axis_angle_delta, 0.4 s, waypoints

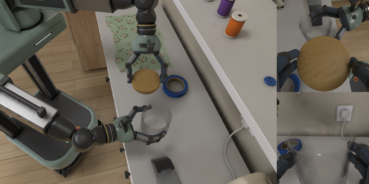R 734 76 925, 59 78 -21, 80 -61 0, 91, tips 0 -57 146, 12 51 147, -12 52 147. L 649 163 1014, 31 -45 -84, -82 -57 0, 91, tips 0 57 146, 12 -51 147, -12 -52 147. Camera 831 -211 1550, -28 48 -83, 86 51 1

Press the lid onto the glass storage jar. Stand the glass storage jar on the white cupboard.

right position: -1.4 -0.2 0.8; rotation: -0.02 0.02 1.00 4.1; gripper: 7.6; thumb: 0.0 3.5 -0.3; index: 0.0 -2.9 -0.3; middle: 0.0 -2.9 -0.3
left position: 5.0 -5.8 0.4; rotation: -0.05 -0.01 -1.00 1.3; gripper: 7.6; thumb: 0.0 -3.6 -0.3; index: 0.0 2.9 -0.3; middle: 0.0 2.9 -0.3
